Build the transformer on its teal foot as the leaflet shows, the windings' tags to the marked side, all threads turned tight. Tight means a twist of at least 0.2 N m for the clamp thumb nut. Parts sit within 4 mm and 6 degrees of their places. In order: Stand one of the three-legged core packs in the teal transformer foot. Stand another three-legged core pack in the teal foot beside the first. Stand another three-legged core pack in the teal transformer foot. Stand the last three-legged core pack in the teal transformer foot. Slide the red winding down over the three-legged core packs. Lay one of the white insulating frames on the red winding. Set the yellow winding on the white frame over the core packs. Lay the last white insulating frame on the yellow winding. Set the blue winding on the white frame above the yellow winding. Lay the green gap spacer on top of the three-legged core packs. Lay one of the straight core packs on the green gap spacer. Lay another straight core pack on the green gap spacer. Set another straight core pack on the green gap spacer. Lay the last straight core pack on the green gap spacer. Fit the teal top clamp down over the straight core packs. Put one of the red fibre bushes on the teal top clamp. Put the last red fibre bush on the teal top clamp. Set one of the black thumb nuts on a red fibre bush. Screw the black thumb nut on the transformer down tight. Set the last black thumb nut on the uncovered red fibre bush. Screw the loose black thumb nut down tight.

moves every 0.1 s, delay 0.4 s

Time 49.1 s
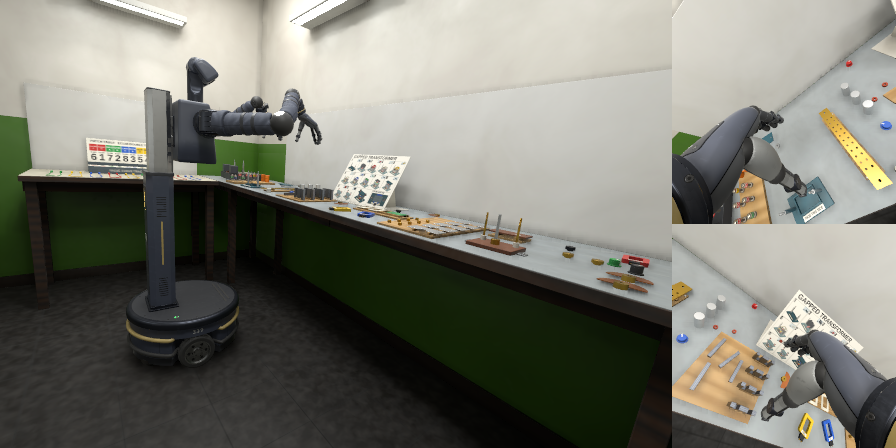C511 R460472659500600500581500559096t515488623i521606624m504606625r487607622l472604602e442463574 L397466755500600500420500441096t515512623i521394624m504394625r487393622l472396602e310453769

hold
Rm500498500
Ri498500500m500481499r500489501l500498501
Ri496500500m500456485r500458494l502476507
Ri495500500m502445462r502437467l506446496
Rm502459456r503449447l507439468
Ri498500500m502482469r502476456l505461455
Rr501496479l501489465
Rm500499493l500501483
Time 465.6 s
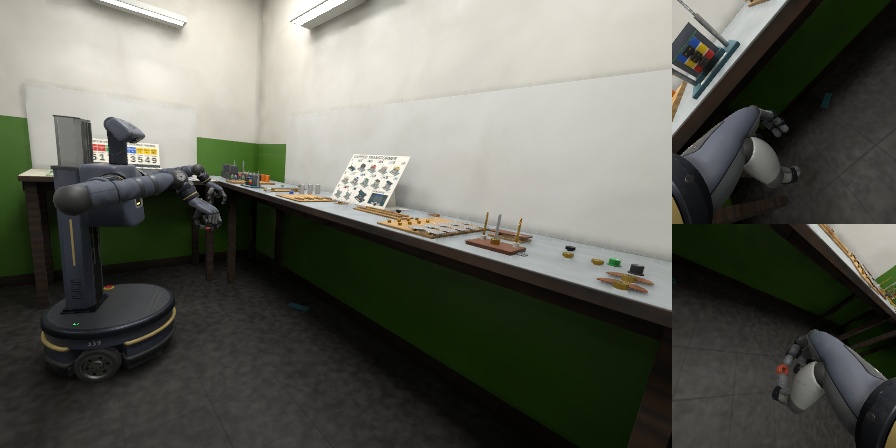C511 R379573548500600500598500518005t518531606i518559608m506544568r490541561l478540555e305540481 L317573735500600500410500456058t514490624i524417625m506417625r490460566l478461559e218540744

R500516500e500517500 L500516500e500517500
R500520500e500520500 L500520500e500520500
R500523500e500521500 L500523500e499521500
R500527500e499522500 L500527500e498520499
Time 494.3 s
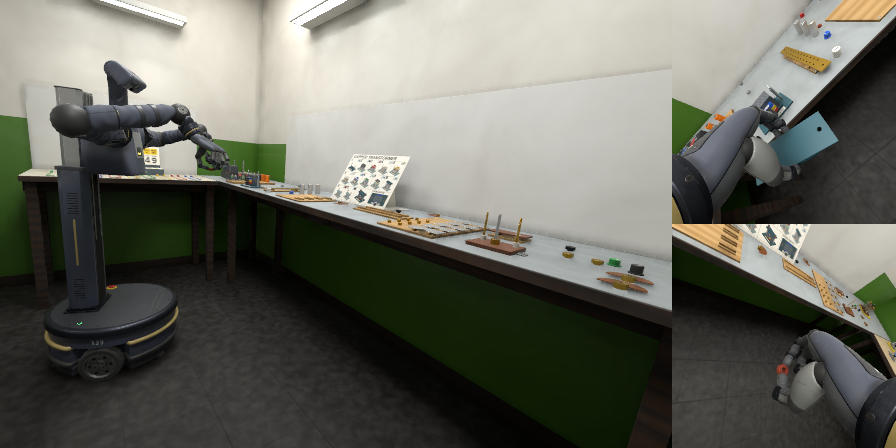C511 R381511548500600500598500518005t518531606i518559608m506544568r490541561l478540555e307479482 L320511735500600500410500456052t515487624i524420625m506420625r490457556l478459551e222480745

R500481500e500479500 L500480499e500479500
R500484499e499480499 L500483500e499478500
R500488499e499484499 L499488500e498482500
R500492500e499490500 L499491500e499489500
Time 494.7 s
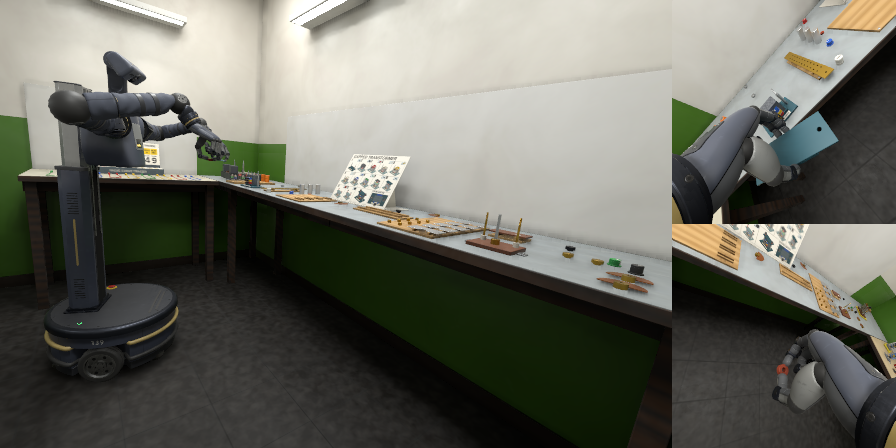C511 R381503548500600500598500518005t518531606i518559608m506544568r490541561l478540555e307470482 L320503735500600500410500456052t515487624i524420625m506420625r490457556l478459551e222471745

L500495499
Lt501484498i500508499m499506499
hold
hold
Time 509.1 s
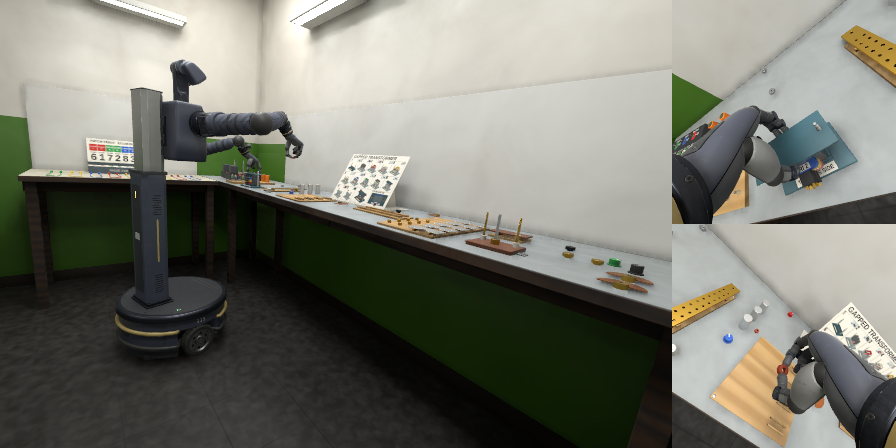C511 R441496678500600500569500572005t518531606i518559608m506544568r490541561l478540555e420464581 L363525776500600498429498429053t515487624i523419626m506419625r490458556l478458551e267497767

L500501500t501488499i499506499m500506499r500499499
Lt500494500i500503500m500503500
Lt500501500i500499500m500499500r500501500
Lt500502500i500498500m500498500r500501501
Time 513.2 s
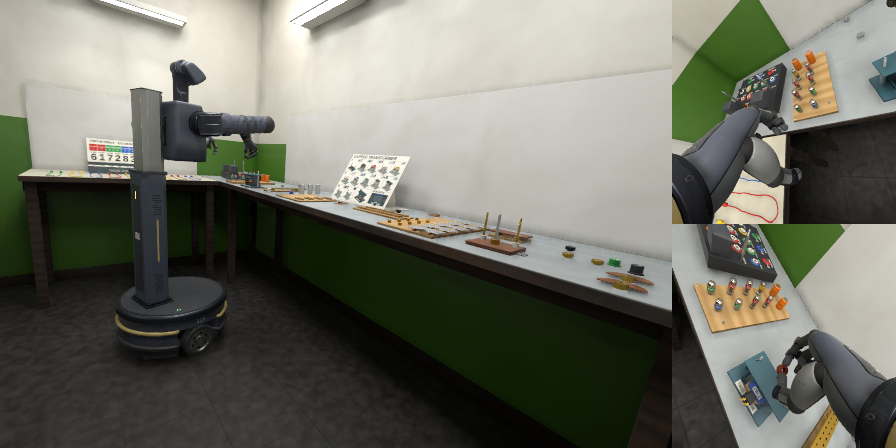C511 R352510779501600499526501597005t518532607i519560608m506544565r490542558l478541552e398456692 L282497794500600500453500412065t515493624i523413626m506413626r490459566l479461559e196464744

Rm500500502r500499501l501499501
Rr500499502l501499502
Rm500500502
hold
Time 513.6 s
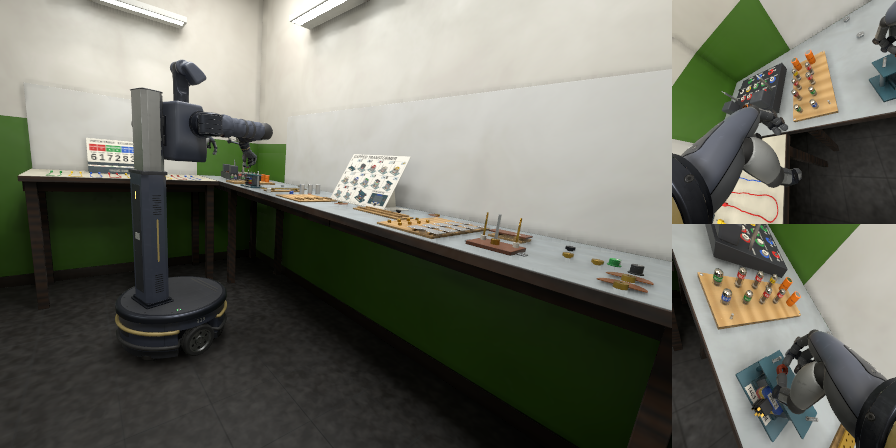C511 R352519780501600500525500597005t518532607i518560608m506544565r490542558l478541552e397463694 L282496794500600500453500412065t515493624i523413626m506413626r490459566l479461559e196464744

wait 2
R501500507
R502500515499500500500
R502501516
R502503513499501500500
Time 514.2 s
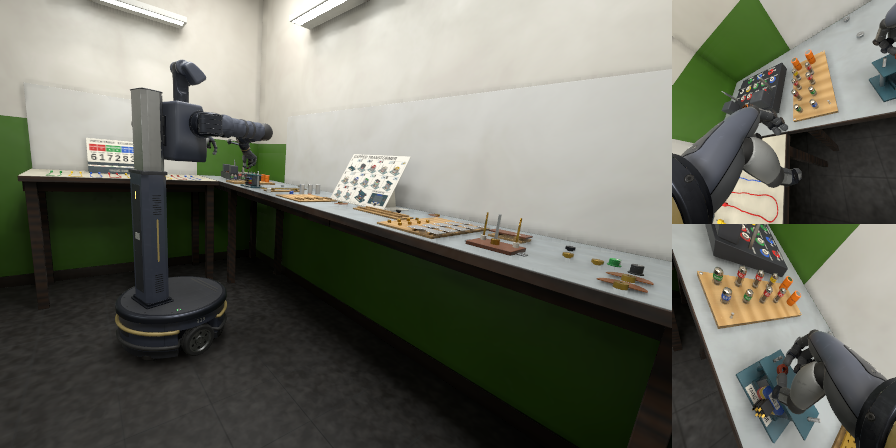C511 R352519780501600500525500597005t518532607i518560608m506544567r490541560l479540554e397463694 L282496794500600500453500412065t515493624i523413626m506413626r490459566l479461559e196464744

R501506507e494511503
R500508502500500500500e497514502
R500506500
hold
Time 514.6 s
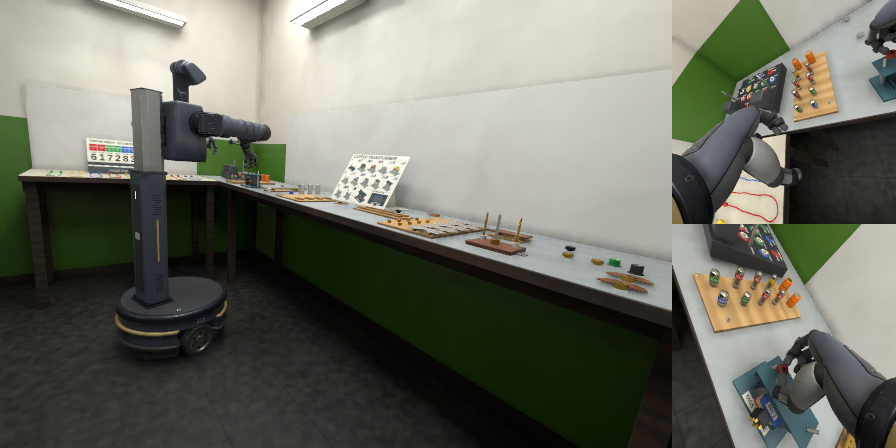C511 R353520785500600499526501597005t518532607i518560608m506544567r490541560l479540554e393464696 L282496794500600500453500412065t515493624i523413626m506413626r490459566l479461559e196464744

hold
R500505499499500499500
R500510499498500498500
R499512499498500497500
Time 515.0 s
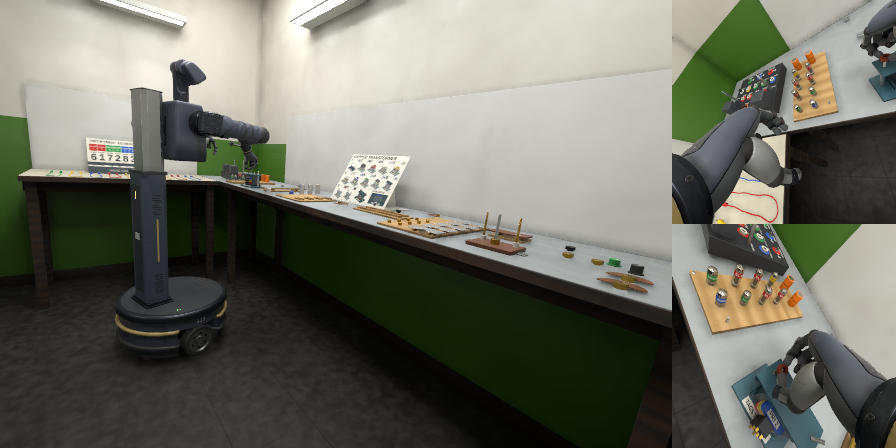C511 R353522787500600498526501597005t518532607i518560608m506544567r490541560l479540554e392468697 L282496794500600500453500412065t515493624i523413626m506413626r490459566l479461559e196464744

R499510500t499500500m500500501e496510501
R500506500t499500500i500499500
Rt500499500i500501500m500500499
R500500500500500500500t501498500i500502500m500500499
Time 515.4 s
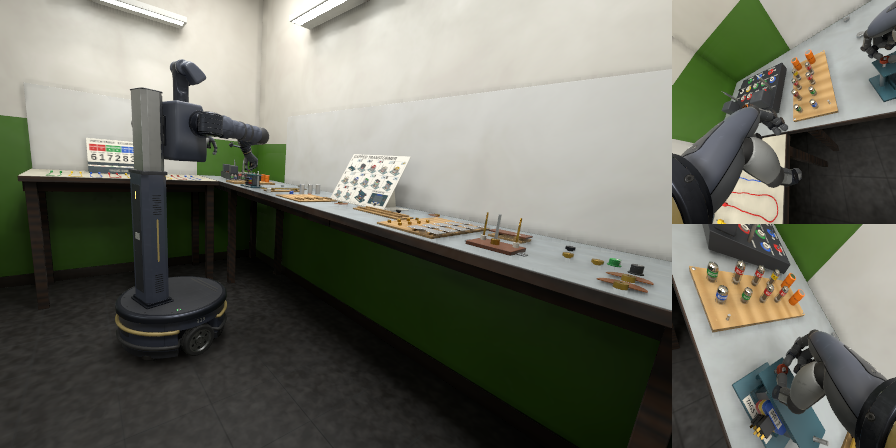C511 R353525786502600497526503597005t518532607i518560608m506544567r490541560l479540554e391469697 L282496794500600500453500412065t515493624i523413626m506413626r490459566l479461559e196464744

Rt501496501i500504500
Rt500496500i499504500
Rt499497499i499505500m500500504r500500502l500500502
Rt499499499m500500505l500500503
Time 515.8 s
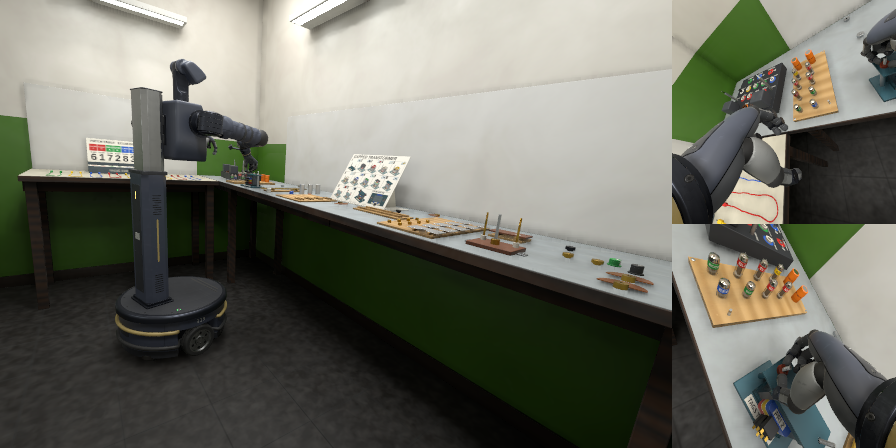C511 R353527786504600496526503597006t518531607i518561608m506544567r490541560l479540554e391471697 L282496794500600500453500412065t515493624i523413626m506413626r490459566l479461559e196463744

Rm500500506
Rr500500502
Rl500500502
Rm500500501r500500502
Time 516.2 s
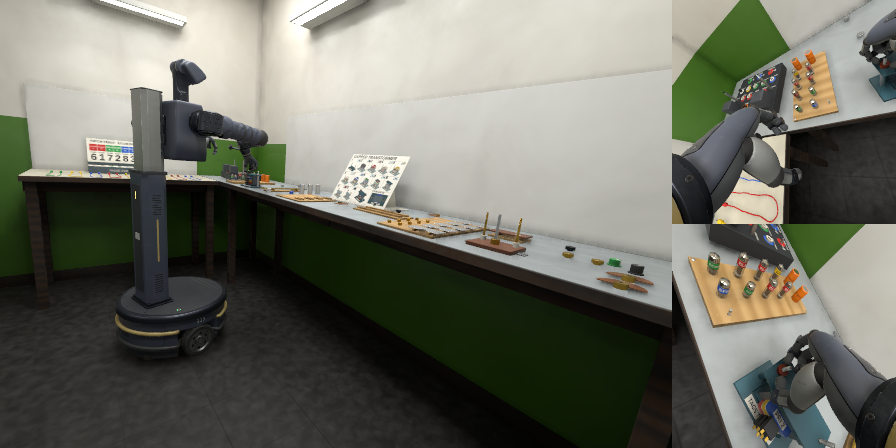C511 R353527786504600496526503597013t518527607i517566608m506544569r490541561l479540555e390471697 L282496794500600500453500412065t515493624i523413626m506413626r490459566l479461559e196463744

Rm500500501r500500502
Rl500499501
Rr500499501
R500499499r500499501
R500493499l501500500
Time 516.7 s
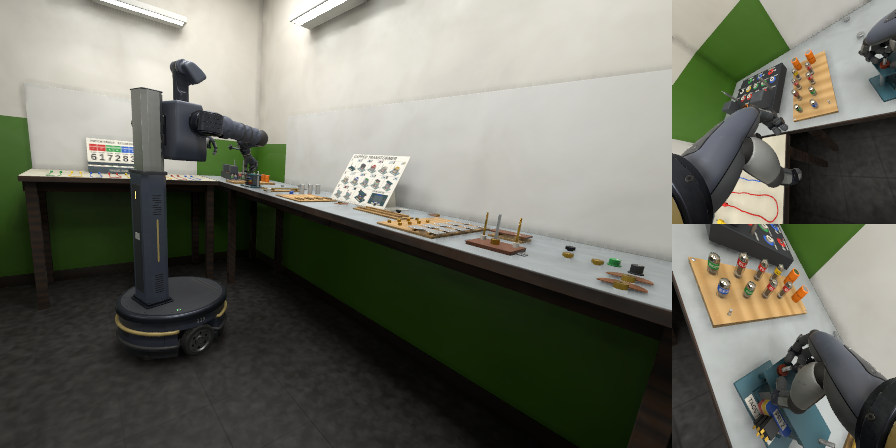C511 R353527786504600496526503597014t518527607i517567608m506544574r490541565l478540559e390471697 L282496794500600500453500412065t515493624i523413626m506413626r490459566l479461559e196463744

R501487500
R501484500
R502485498
R511487493500501500500
R523488487500502500500t500498500i500502500
R538491479500504500500e533493479 Le500501500
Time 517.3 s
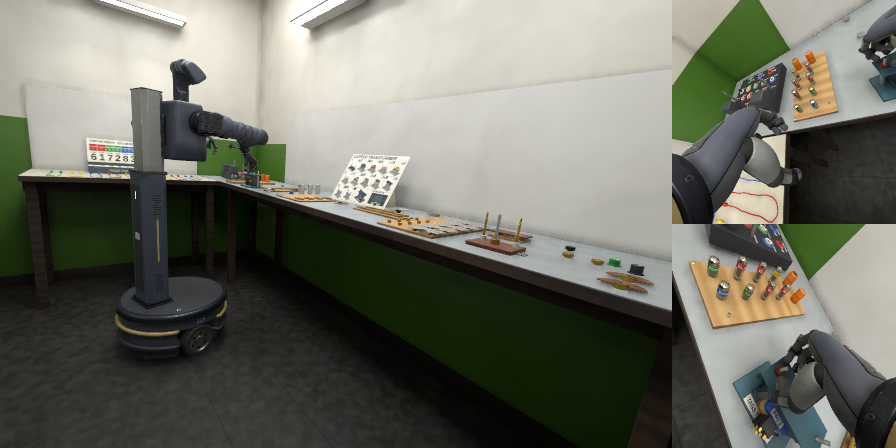C511 R353524786504600496526503597014t518527607i517567608m506544574r490540566l479539559e391469697 L282496794500600500453500412065t515493624i523413626m506413626r490459566l479461559e196463744

R549494473500505501500e539494472
R555497469500506501500e543497463
R556499468501506501500e541499460
R556500468501506500500e536500459
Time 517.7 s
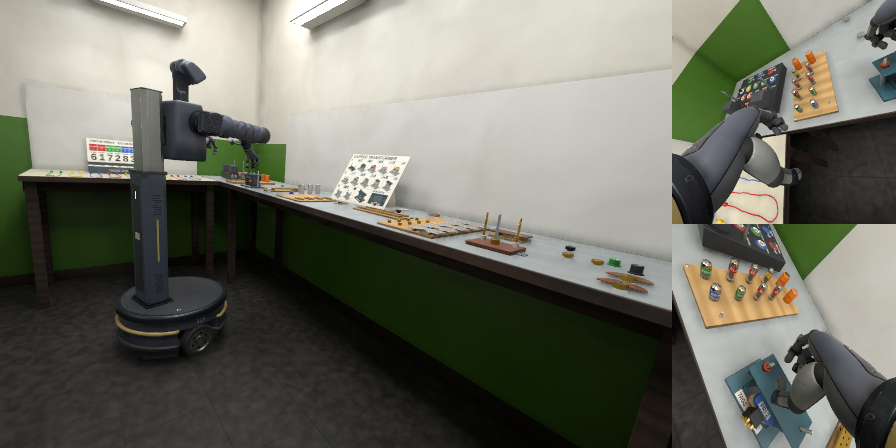C511 R362518781504600496529503596016t518525606i517569608m506544574r490540566l479539559e399467692 L282497794500600500453500412065t515493624i523413626m506413626r490459566l479461559e196463744

R556500468500506500500e533500457
R557499468500506501500e529499456
R557501467500506501500e525500456
R557499468500505500500
